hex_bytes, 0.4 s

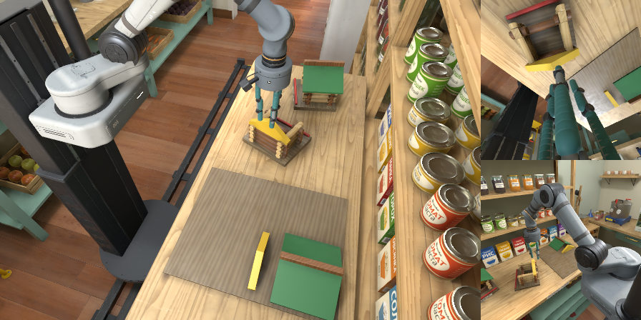R 86 631 706, 1 100 0, 97 -1 -26, 40. Base. Camera 814, 0 76 65, 100 1 0

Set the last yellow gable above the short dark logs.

39F8BD7BF7F37F9B14A62800800800
